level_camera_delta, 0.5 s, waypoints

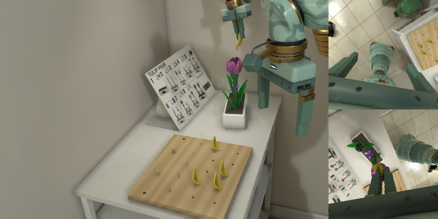R 277 427 1395, 17 97 -15, 77 -23 -60, 7. L 197 346 587, 0 100 0, -33 0 94, 110. Base. Camera 817, -5 47 88, 100 10 0

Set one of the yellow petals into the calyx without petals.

R513571540501527499498 L500500500
